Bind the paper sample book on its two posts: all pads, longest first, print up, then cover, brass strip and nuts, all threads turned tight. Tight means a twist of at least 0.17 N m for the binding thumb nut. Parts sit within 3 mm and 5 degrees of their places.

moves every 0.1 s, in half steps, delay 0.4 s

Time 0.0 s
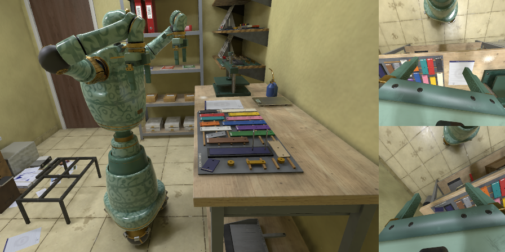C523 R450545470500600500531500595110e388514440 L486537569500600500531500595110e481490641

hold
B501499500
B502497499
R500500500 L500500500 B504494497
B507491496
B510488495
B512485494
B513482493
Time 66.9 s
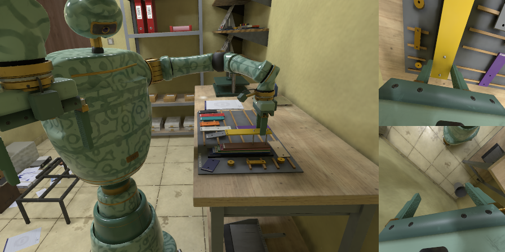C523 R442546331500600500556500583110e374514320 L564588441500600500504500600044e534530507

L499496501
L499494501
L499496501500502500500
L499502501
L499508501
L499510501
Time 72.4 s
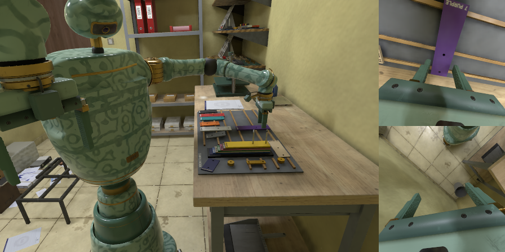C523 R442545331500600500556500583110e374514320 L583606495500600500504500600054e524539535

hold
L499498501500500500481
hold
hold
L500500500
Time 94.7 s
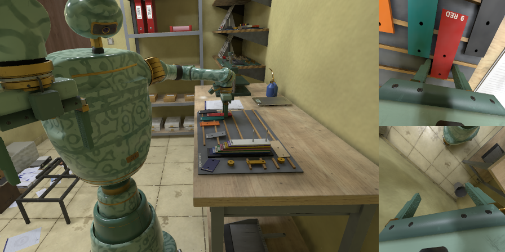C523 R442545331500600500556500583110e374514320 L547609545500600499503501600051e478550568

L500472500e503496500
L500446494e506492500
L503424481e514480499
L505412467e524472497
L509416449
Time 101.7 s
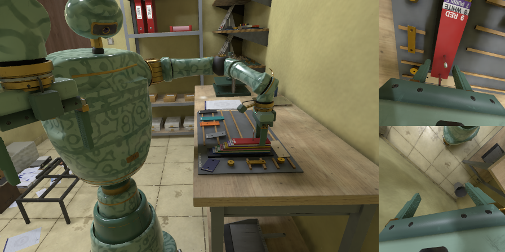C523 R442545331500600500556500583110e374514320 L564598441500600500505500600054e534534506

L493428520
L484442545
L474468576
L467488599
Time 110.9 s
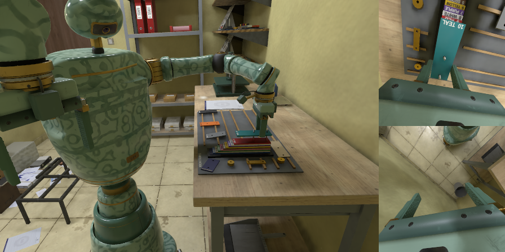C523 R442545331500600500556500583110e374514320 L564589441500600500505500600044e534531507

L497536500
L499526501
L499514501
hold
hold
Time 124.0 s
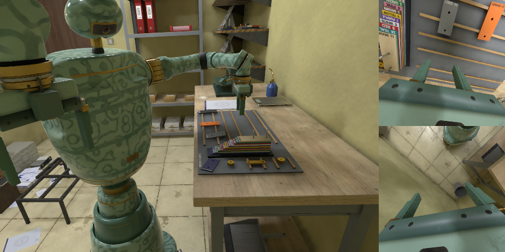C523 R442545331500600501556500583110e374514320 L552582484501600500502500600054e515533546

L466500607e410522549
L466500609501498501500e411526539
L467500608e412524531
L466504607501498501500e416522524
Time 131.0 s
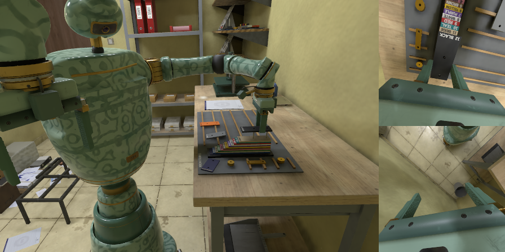C523 R442545331500600500556500583110e374513320 L564585441500600500504500600044e534532507

L499510501
L500508500
hold
hold
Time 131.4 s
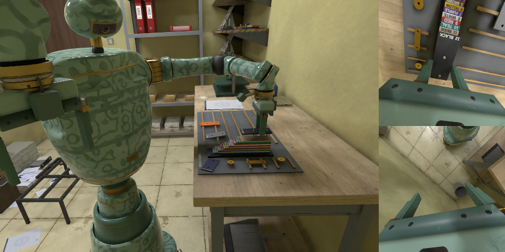C523 R442545331500600500556500583110e374513320 L564588441500600500504500600044e534533507

hold
L499510501
L499522501
L500524500
L500516500
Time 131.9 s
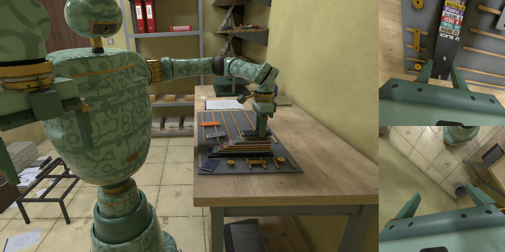C523 R442545331500600500556500583110e374513320 L564589441500600500504500600044e534534507

L499508501
hold
hold
hold
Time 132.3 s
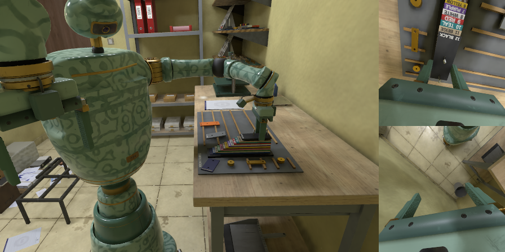C523 R442545331500600500556500583110e374513320 L564593441500600500504500600044e534536507

L499498499500500500510
hold
hold
hold
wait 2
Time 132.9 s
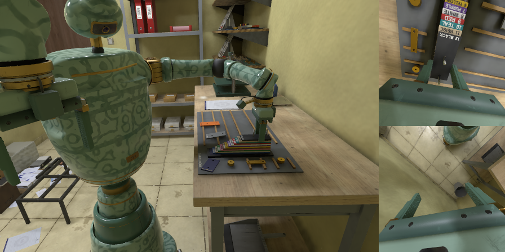C523 R442545331500600500556500583110e374513320 L564594441500600500504500600044e534537507

L499486501
L499462501
L495446512
L483444531
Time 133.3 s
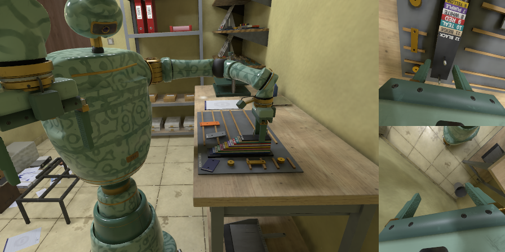C523 R442545331500600500556500583110e374513320 L563594441500600500504500600054e534537507

L470458557500498500500
L459480581
L453494595501496501500
L449498599
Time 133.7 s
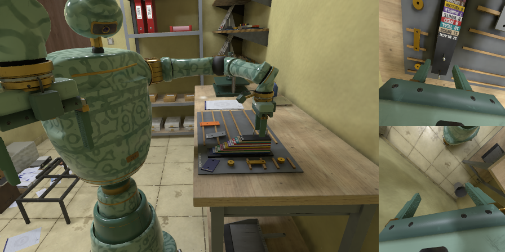C523 R442545331500600500556500583110e374513320 L563587442500600500504500600054e534533508

L446500599501496501500
L446500599500496503500
L447500600500496503500
L447500600501496501500
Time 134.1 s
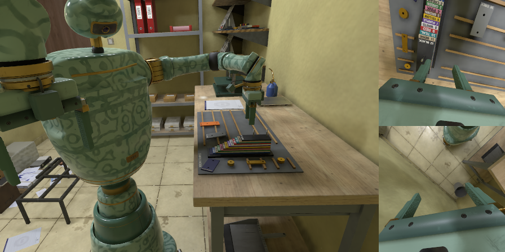C523 R442545331500600501556500583110e374514320 L555582457501600499503501600054e529531524

L447504600
L447512598501496501500
L448530593e409518569
L454552587503496503500e411522557
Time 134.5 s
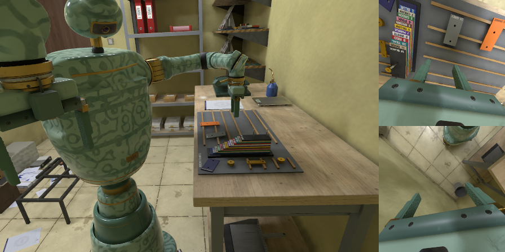C523 R442545331500600501556500583110e374514320 L544582477501600499500501600054e517532545

L460566574e417520544
L465568563e427520534
L473560551e442514523
L481542536e457510515
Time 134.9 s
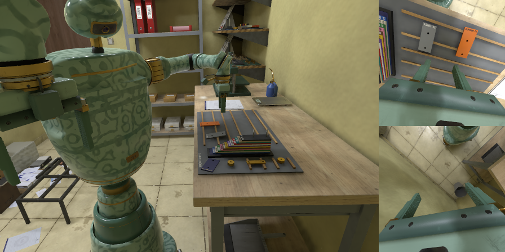C523 R442545331500600501556500583110e374514320 L533585497501600499498501600054e498535561

L488526522
L495510509
hold
hold
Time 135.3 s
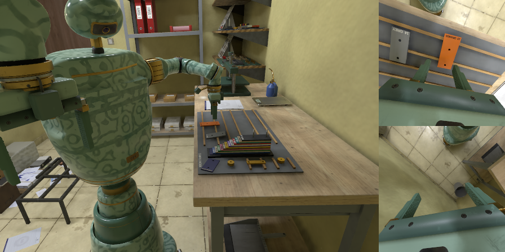C523 R442545331500600500556500583110e374514320 L526599511500600500496500600054e482540568

hold
L500516500
L500532500
L500534500
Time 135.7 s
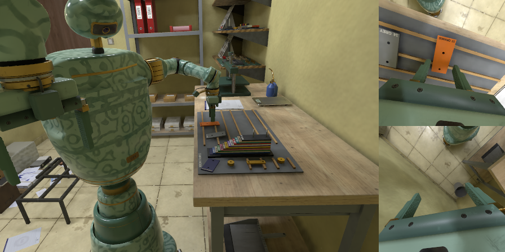C523 R442545331500600500556500583110e374514320 L524602513500600500496500600054e479540569

L499524499
L499512499
hold
hold
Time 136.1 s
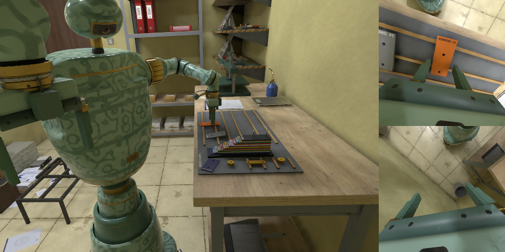C523 R442545331500600500556500583110e374514320 L525606513500600500496500600054e479540569

hold
L499500501500500500481
hold
hold
hold
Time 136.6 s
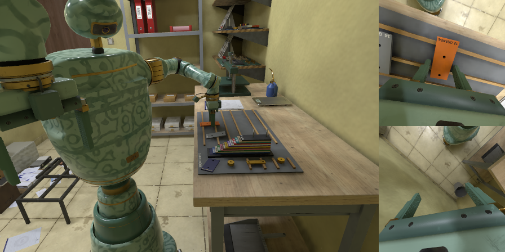C523 R442545331500600500556500583110e374514320 L524609513500600500496500600054e480540569

L501486499
L503462497e496502502
L505440491
L508424483
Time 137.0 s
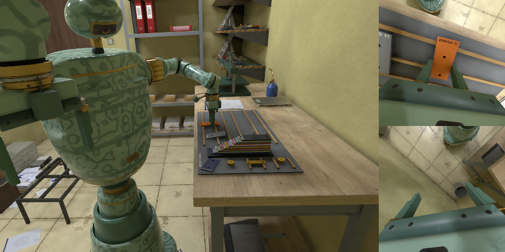C523 R442545331500600500556500583110e374514320 L524609513500600500496500600044e480541569

L514420472500502500500
L522426461499504501500
L528440448
L533452436500502500500
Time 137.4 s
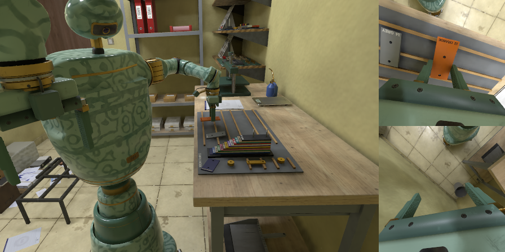C523 R442545331500600500556500583110e374514320 L525600512501600500496500600044e479540569

L540464426500502500500
L544476416500504500500
L546488410
L550494405e585490426
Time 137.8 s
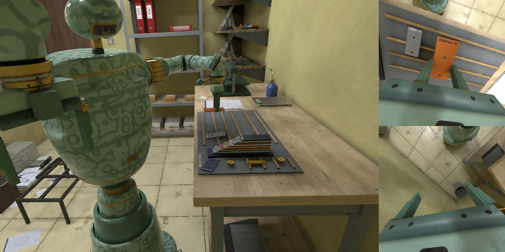C523 R442545331500600500556500583110e374514320 L530585503500600500498500600044e489536565

L552498404499502499500e578484417
L552498404499504499500e568486416
L550500405
L550500402499504499500
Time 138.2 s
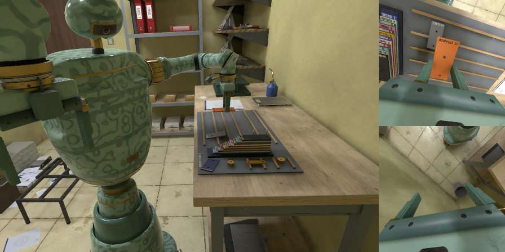C523 R442545331500600500556500583110e374514320 L539581486499600500500500600044e508534553

L550502405
L549502410498502496500
L544502418498502496500
L537506431
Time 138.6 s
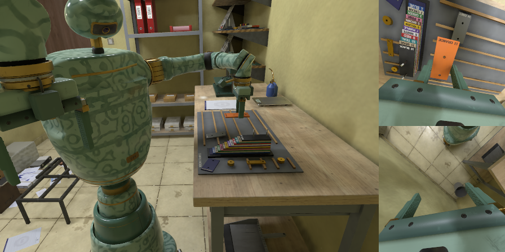C523 R442545331500600500556500583110e374514320 L551581465499600500502500600044e524532535

L527514452
L517518472
L509514487
hold
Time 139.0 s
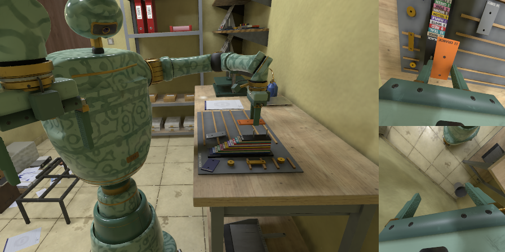C523 R442545331500600500556500583110e374514320 L560581447499600500504500600044e532531515

L500502500
hold
hold
L500500503
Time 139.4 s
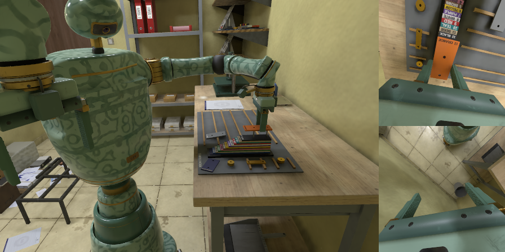C523 R442545331500600500556500583110e374514320 L564584441500600500504500600044e534533507

L500506503
L499510501
L500510500
L500510500
L500510500
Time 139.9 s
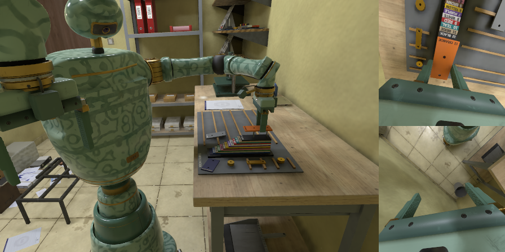C523 R442545331500600500556500583110e374514320 L564585441500600500504500600044e534533507

L499510501
L499510501
L499498501
hold
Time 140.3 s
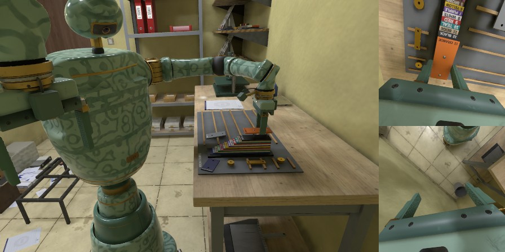C523 R442545331500600500556500583110e374514320 L564587441500600500504500600044e534534507

L500498500
hold
hold
hold
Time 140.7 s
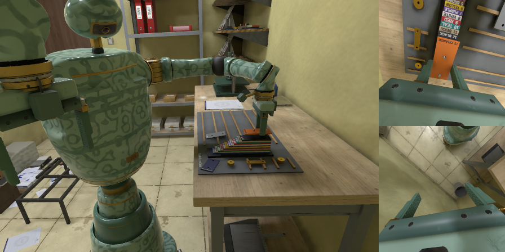C523 R442545331500600500556500583110e374514320 L564588441500600500504500600044e534535507

hold
L497496500
L497494500
L499498501
L500506500
L500510500
L500510500
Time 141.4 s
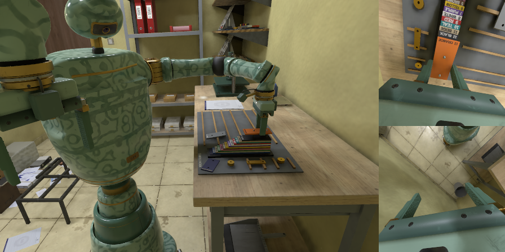C523 R442545331500600500556500583110e374514320 L564587441500600500504500600044e534534507

L499510501
L499510501
L499510501
L500510500
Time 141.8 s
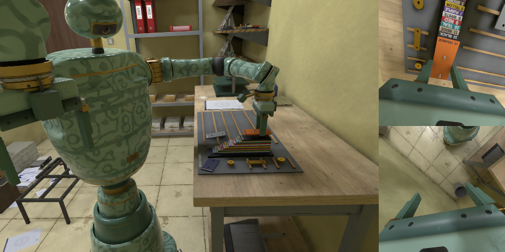C523 R442545331500600500556500583110e374514320 L564588441500600500504500600044e534535507

L500510500
L499510501
hold
hold
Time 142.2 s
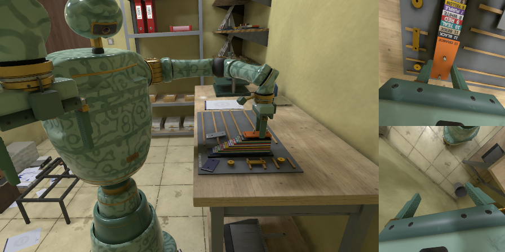C523 R442545331500600500556500583110e374514320 L564591441500600500504500600044e534536507

L500498500500498500510
hold
L499498499500500500500
hold
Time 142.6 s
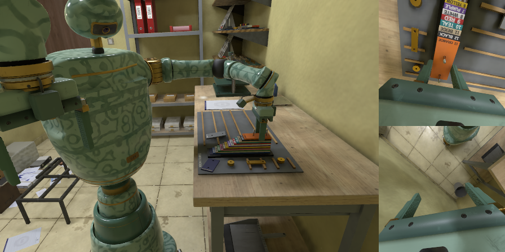C523 R442545331500600500556500583110e374514320 L564593441500600500504500600044e534537507

hold
L499486501
L499464501
L491450510
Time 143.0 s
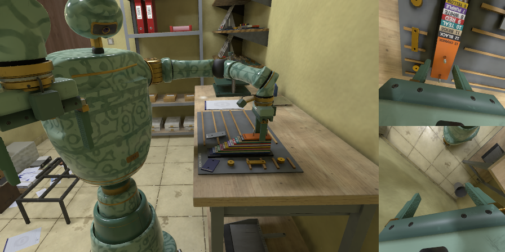C523 R442545331500600500556500583110e374514320 L564593441500600500504500600054e534537507

L477450525
L460466545
L445484561500502500500
L434496570
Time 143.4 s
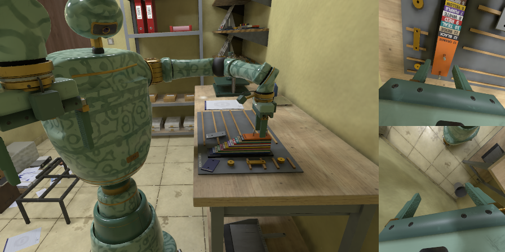C523 R442545331500600500556500583110e374514320 L563588441500600500504500600054e534535507

L429498576500502503500
L429506573
L431518570501502501500
L438538566501502501500
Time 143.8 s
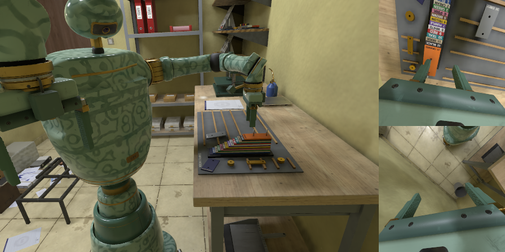C523 R442545331500600501556500583110e374514320 L554582451501600499505501600054e532532518

L444554562501504501500
L448564555
L454564548
L464554537
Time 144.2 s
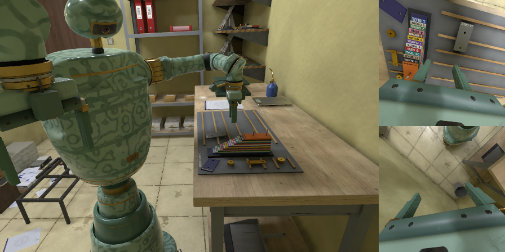C523 R442545331500600501556500583110e374514320 L540585466501600499506501600054e524533535

L474538525
L484522515
hold
L499502501
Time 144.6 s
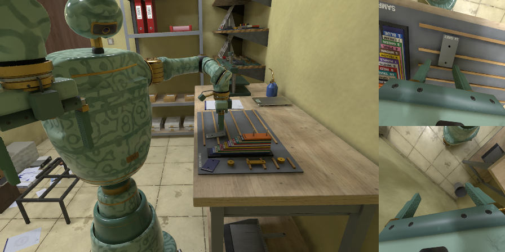C523 R442545331500600500556500583110e374514320 L530598477501600500507500600054e515536546

hold
hold
L504502501500498497500
L513506501500494492500
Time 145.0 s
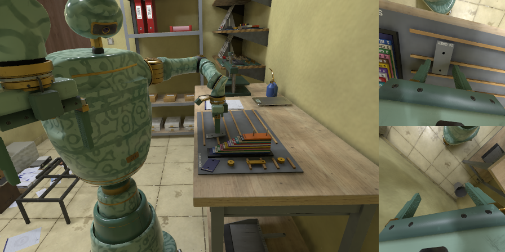C523 R442545331500600500556500583110e374514320 L527602479501600500507500600054e512537550

L516514501499494486500
L511522499499498483500
L507522501499500483500
L504520501499500486500
L501512501499500489500
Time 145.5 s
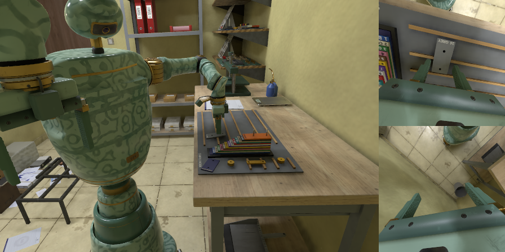C523 R442545331500600500556500583110e374514320 L529603479504600500504500600054e512537550

L500504500
hold
hold
L500500500500500500481
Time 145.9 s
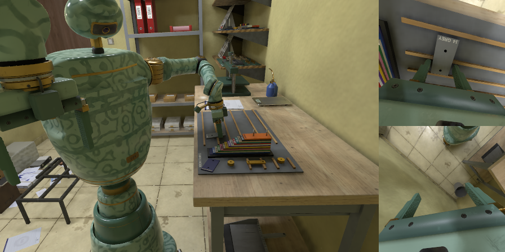C523 R442545331500600500556500583110e374514320 L530608479515599499504500600054e512538550

hold
hold
hold
hold
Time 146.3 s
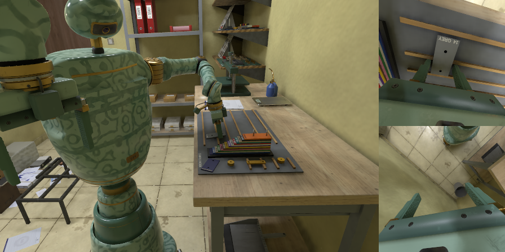C523 R442545331500600500556500583110e374514320 L530608479517599499504500600053e512539550

L500484500
L501460499
L504438493499500504500
L508428488499500510500
L515428481501500514500
L521436473502500515500
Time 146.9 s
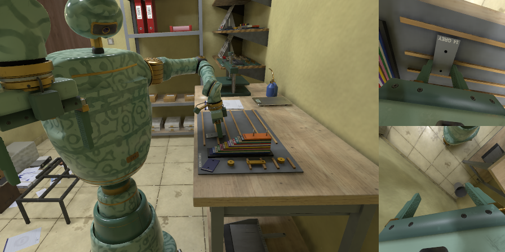C523 R442545331500600500556500583110e374514320 L531607479517599499504500600044e512538550

L529446464502500515500
L535454459501500514500
L543466452501500511500e541484445
L552476445
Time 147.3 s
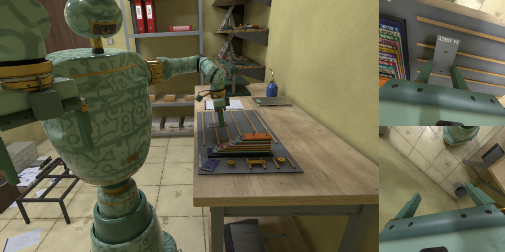C523 R442545331500600500556500583110e374514320 L532593477512599499504501600044e513536549

L560484436
L567492429500500500500
L571498427
L573502425
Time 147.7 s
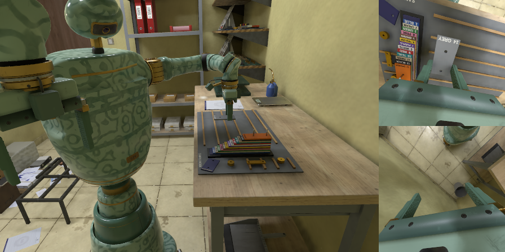C523 R442545331500600500556500583110e374514320 L540583469501600500504500600044e521533539

L563506433
L552510445
L538514461
L523518478
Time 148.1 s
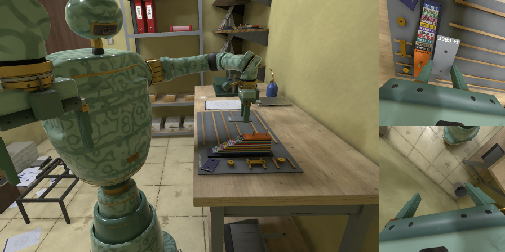C523 R442545331500600500556500583110e374514320 L554581454499600501504500600044e530532522

L511516491
hold
hold
hold
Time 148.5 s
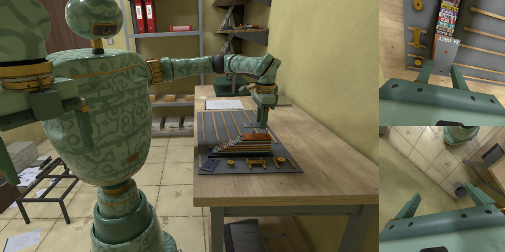C523 R442545331500600500556500583110e374514320 L565583442499600500504500600044e534533507

L500502500
L500506500
L500510500
L499510501
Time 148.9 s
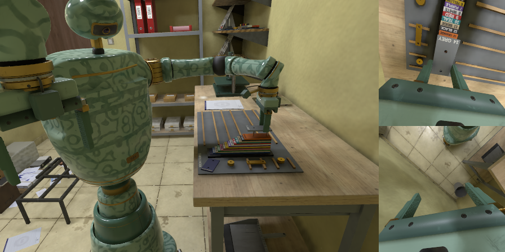C523 R442545331500600500556500583110e374514320 L567585441500600500504500600044e534534505

L499510501
L499510501
L500512500
L500510500
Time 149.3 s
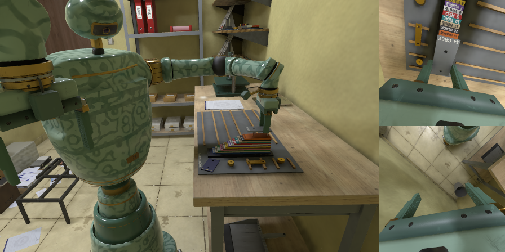C523 R442545331500600500556500583110e374514320 L567586441500600500504500600044e535534505

L500498500
hold
hold
hold
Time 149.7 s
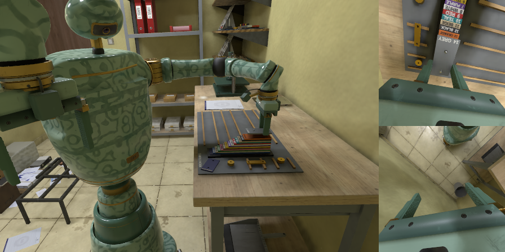C523 R442545331500600500556500583110e374514320 L567588441500600500504500600044e535535505

hold
hold
hold
L499496501
